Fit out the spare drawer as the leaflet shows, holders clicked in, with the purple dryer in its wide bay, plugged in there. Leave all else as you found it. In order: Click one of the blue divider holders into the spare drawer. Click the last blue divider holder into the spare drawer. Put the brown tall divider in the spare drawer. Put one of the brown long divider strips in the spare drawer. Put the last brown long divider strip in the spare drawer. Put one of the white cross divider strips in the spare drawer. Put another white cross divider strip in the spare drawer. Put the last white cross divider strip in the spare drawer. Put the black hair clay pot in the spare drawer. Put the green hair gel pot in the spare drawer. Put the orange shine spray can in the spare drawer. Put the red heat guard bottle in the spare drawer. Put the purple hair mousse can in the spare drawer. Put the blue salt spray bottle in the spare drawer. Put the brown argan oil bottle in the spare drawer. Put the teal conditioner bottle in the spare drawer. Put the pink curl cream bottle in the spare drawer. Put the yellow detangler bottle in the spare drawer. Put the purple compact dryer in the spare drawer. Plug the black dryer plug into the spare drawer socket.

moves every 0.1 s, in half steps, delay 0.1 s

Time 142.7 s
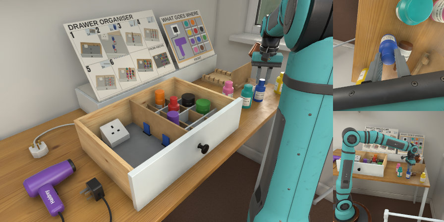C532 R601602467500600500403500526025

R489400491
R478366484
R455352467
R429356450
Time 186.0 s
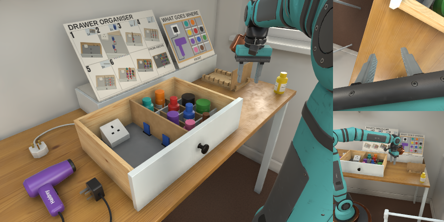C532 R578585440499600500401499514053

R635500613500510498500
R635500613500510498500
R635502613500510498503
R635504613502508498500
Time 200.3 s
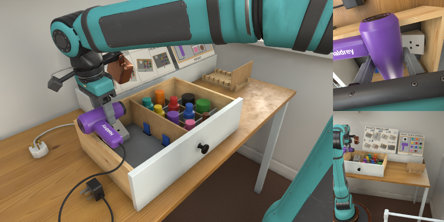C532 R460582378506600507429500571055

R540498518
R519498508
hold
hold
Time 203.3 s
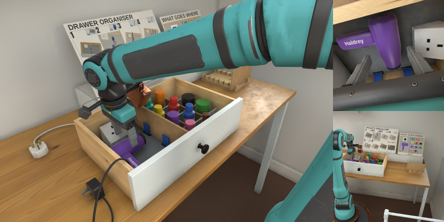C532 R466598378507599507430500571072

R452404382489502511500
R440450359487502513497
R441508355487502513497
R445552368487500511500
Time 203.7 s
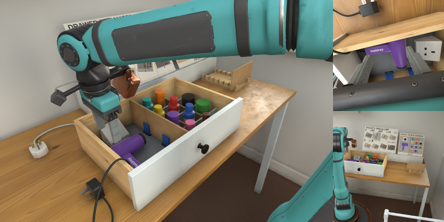C532 R457587359501600502430499572069

R462576406
R478578443493500505500
R491558473
hold
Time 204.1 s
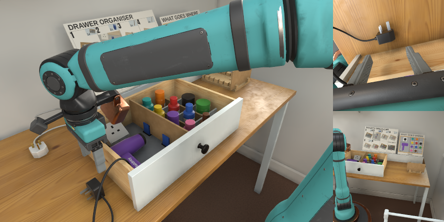C532 R452599348498600499431500572069

hold
hold
hold
hold
R502518498498498500497
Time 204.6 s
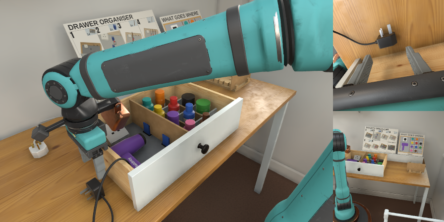C532 R452600347497600498431500572069

R500536498498496502500
R500556498498496502496
R500566498498496502500
R500564498
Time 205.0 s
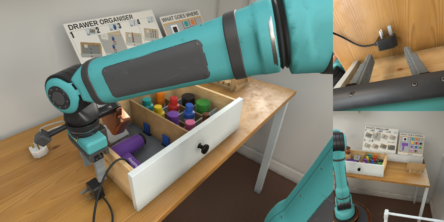C532 R452606347497600497429500571062

R500556498
R500536498
R502518498500500500497
hold
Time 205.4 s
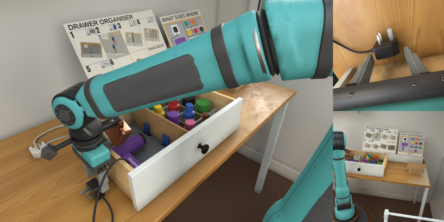C532 R451614347497600497429500570059

R500508496500500502497
hold
R500506496498500502497
hold
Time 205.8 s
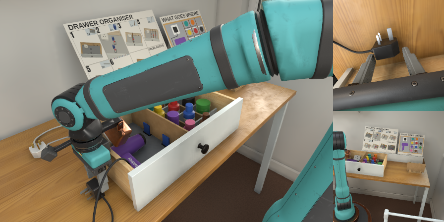C532 R451614347497600497429500570053

R500506496498500502497
hold
R500506496498500502497
hold
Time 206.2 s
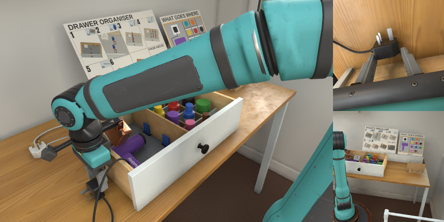C532 R452614347497600497429500570048

R500506496498500502497
hold
R500502496498500502497
R500482496
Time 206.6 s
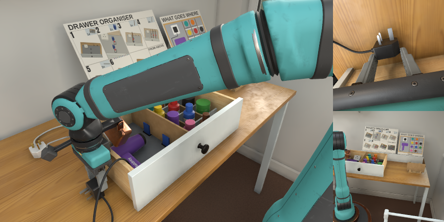C532 R451614347497600497429500570047

R500452496500500502497
R502414498500500502497
R502384500500500500497
R500366504
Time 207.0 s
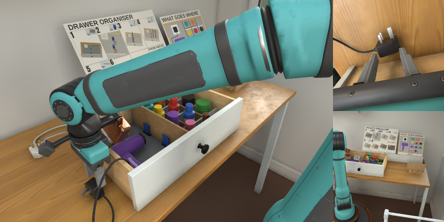C532 R451607347496600497429500570041

R495370506500500500497
R497406506
R500448504500500500497
hold
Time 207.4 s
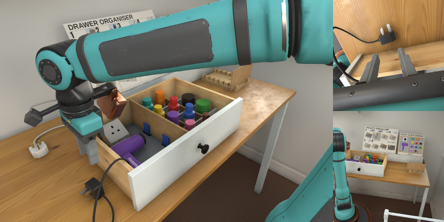C532 R451589348496600497429500570035

R500494498500500500497
hold
R502498498500500500497
hold
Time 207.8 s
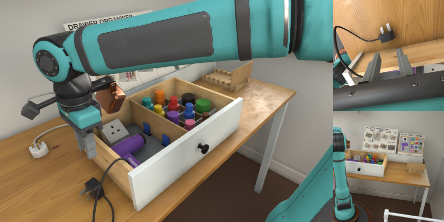C532 R451587348496600497429500570029

R502498500500500500497
hold
R502498498500500500497
hold
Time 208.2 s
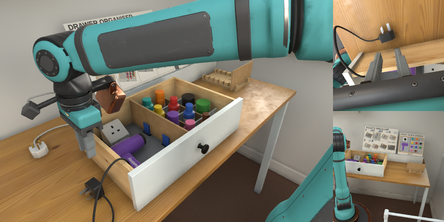C532 R451587348497600496429500570023

R502498498500500500497
hold
R500498498500500500497
hold
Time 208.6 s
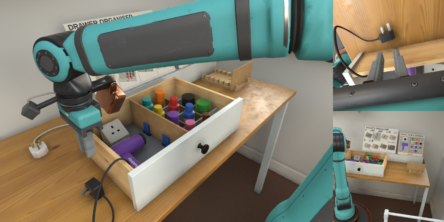C532 R451588348497600496429500570017

R502498498500500500497
hold
R502498500500500500497
hold
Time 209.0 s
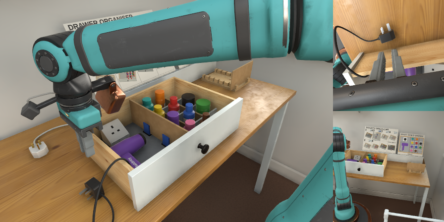C532 R451588348497600496429500570011

R502498498500500500497
R502498498
R502498498500500500497
hold
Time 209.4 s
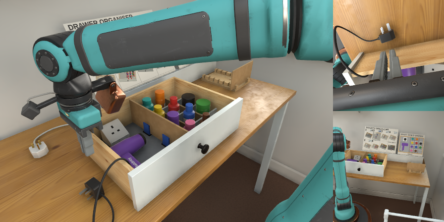C532 R451588348497600496429500570000

R500502498502500500534
R502516496500496500500
R502534496500492502540
R502552496500488502540
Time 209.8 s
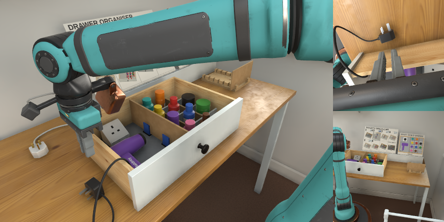C532 R451589348497600496428500569034

R502564496500488500523
R502578496
R502586496
R502584498
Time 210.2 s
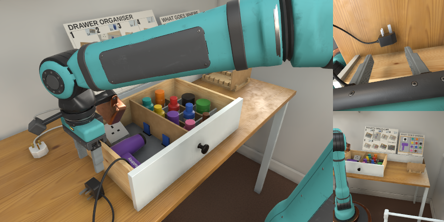C532 R451600347497600496424500565065

R502576498
R502566498
R502552498500500502497
R502534498
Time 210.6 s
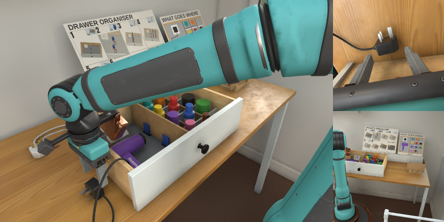C532 R451612347497600496424501565064

R502516498500500502497
hold
R502506498500500500497
hold
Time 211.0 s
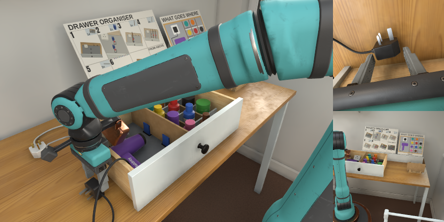C532 R451614347497600496424500565055

R500506498498500502497
R500506496
R500506496498500502497
hold
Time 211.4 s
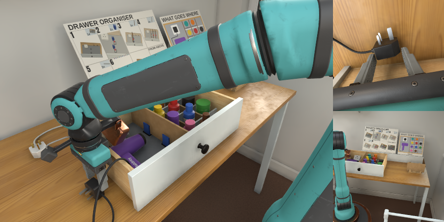C532 R451614347497600497424500565049

R500506496498500502497
hold
R500506496498500502497
hold
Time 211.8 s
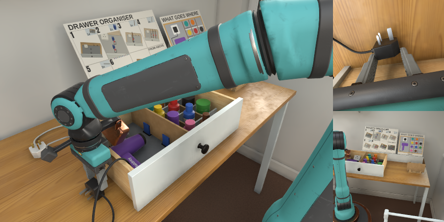C532 R451614347497600497424500565048

R500502498500500502497
R502484498
R502460498500500500497
R502428498498500500497
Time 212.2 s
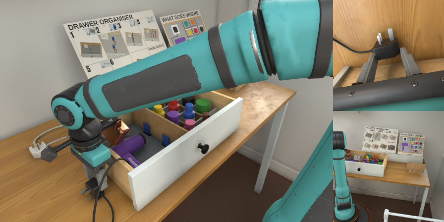C532 R451613347497600497424500565045

R502402498498500500497
R500388498
R500390500500500500497
R500422500
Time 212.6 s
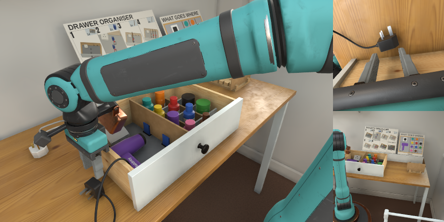C532 R451599347497600496424500565038

R502456500500500500497
hold
R502494498500500500497
hold
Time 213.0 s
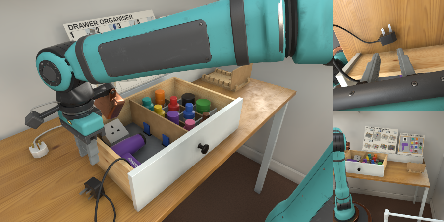C532 R451592348497600496424500565032

R502498498500500500497
hold
R502498500500500500497
hold
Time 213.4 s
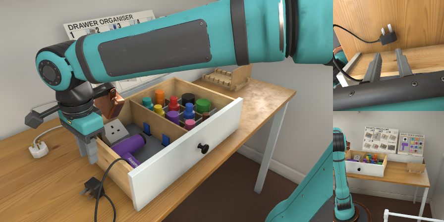C532 R451592347497600496424500565026

R502498498500500500497
hold
R502498498500500500497
hold
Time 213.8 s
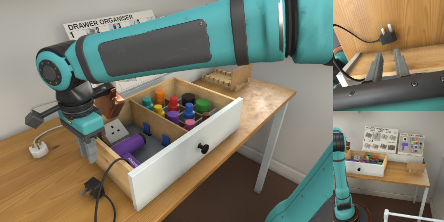C532 R451592347497600496424501565020

R500498498500500500497
hold
R500498498500500500497
hold
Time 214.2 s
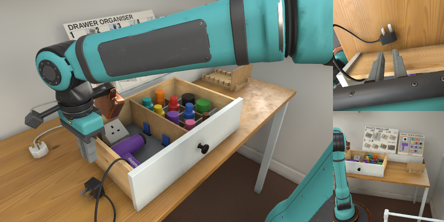C532 R451592347497600496424501565014

R502498500500500500497
hold
R502498498500500500497
hold
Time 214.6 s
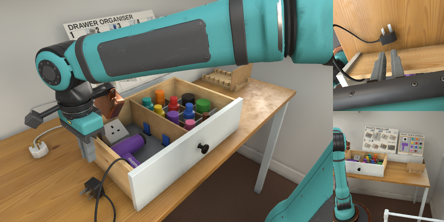C532 R451592348497600496424501565006

R502498498500500502497
hold
R502498498502500500518
R500506496511498493500
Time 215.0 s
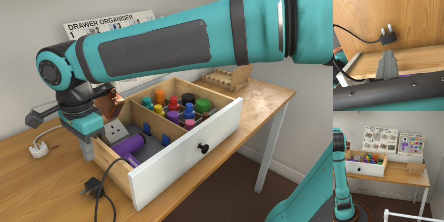C532 R451592348497600496424500565000

R497518494522496484532
R493530491535492477500
R491538487543490470524
R489542487548490465500
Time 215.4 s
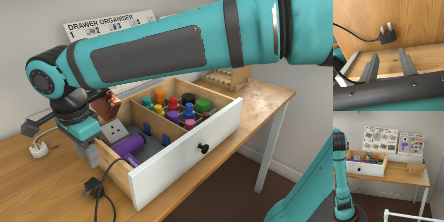C532 R450595347505600508422499563050

R491544487548490463504
R495548493539492470500
R500554498528494479500
R506556505
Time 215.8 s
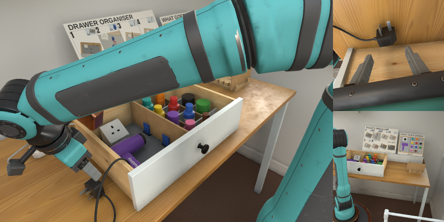C532 R449603345522592531419500559065

R509554509507498495497
R511548511
R513542513
R511530511
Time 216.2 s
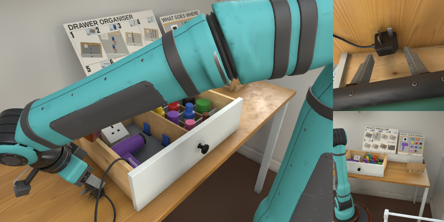C532 R450611347525590536418500558062

hold
R504506502
hold
hold
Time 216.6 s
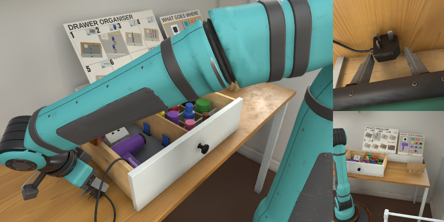C532 R451614348525590536418500558062

hold
R502498498500500500497
hold
R502498498500500500497
hold
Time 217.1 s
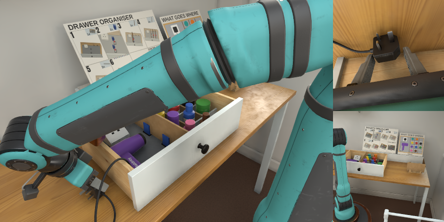C532 R451615348525590536418500558056

R502498500500500502497
hold
R502496500500500500497
hold
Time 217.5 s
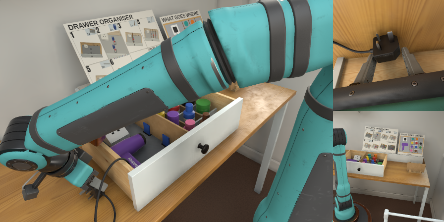C532 R451615348525590536418500558050

R502496498500500500497
R502498498
R502498498500500500497
hold
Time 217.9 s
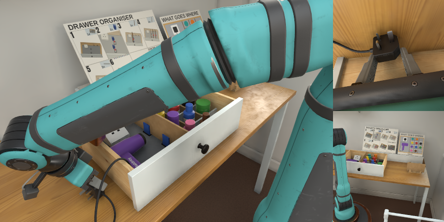C532 R451615348525590536418500558048

R502498498500500500497
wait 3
R502482500
R502462500
R502438500
R502420498
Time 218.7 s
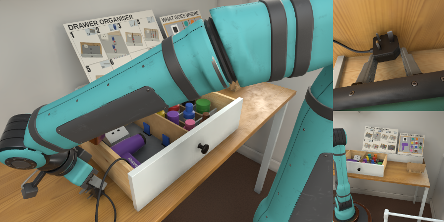C532 R451612348525590536418500558048

R502402498
R502390500
R499384506
R498384516504502498500
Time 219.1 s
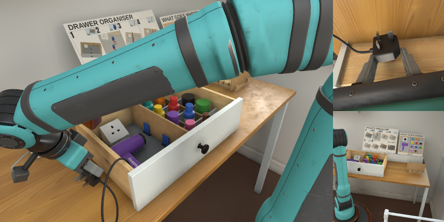C532 R450597348525590535418500557048

R499400528518508486500
R502422540533514469500
R501448550547518459500
R500464558553520453500
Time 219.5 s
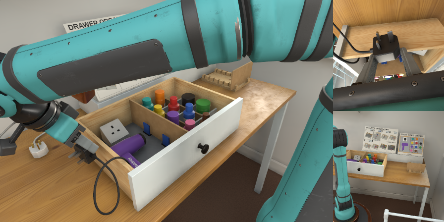C532 R450582353534584543421501561048

R498476560557518452500
R498484556557518454500
R497498546548512463500
R496508538533508475500
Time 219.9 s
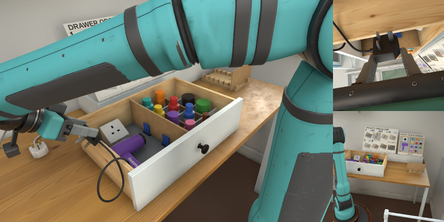C532 R450578362557557559428501569048

R500510524
hold
R502502504
hold
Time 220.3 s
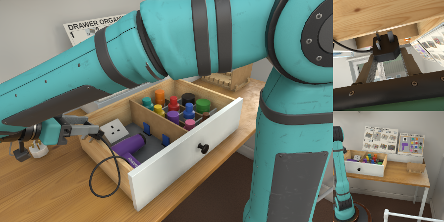C532 R450580366563546563430500571048

hold
hold
hold
hold
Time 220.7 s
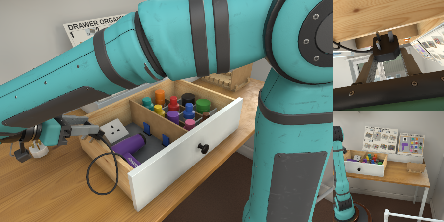C532 R449580366563546563429500571048

hold
R502506498
R502516498
R497518494493500505500
R491516489487500513500
R486516482480500522500
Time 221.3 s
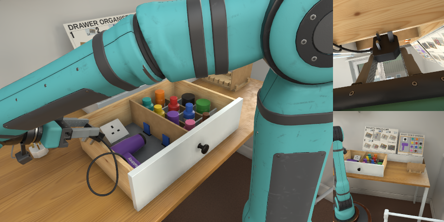C532 R449582366563547562430500571048

R484520480473500527500
R486520482469500531500
R489518487466500533500
R495512489464500536500
